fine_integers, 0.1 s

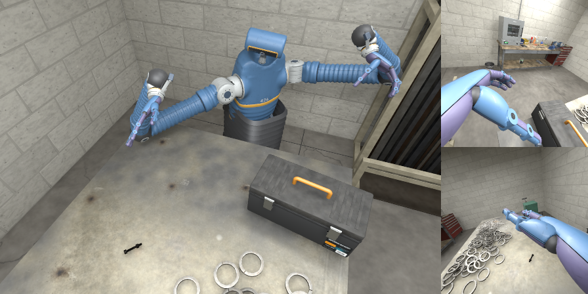R 518 -690 440, 83 22 -52, 31 -94 11, 61, tips 82 93 103, 36 162 110, 6 176 113, -24 163 112. L 671 118 487, 50 -60 -62, -74 -67 5, 116, tips 15 27 139, 23 -111 142, 6 -111 142, -11 -111 137. Camera 1226 -786 1086, -63 28 -72, 41 91 -1
51773,-68974,43951,-26373,-5111,-15057,6089,8182,9289,10347,3636,16153,10972,627,17601,11348,-2387,16267,11151,67070,11815,48700,23128,-9884,10910,11620,1505,2676,13883,2307,-11091,14216,601,-11079,14211,-1055,-11149,13747

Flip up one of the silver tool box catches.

51773,-68971,43944,-26371,-5124,-15079,5500,7773,10071,9870,3698,16398,10646,624,17662,11147,-2530,16657,10688,67076,11813,48695,23112,-9883,10931,11620,1505,2676,13883,2307,-11091,14216,601,-11079,14211,-1055,-11149,13747
